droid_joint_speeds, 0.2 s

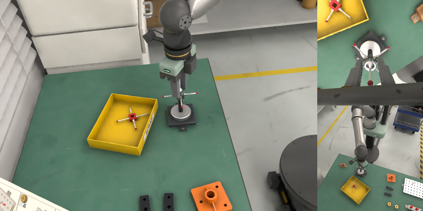R joints 10 49 40 68 -31 73 -117, 667 120 112, 0 0 -100, -56 -83 0, 30. Torso joints 453. Camera 715 765 696, 2 -71 -70, -99 6 -8

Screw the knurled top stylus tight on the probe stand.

[0.19, 0.13, 0.43, 0.01, -0.36, 0.12, -1.82, 0.73, 0.001]
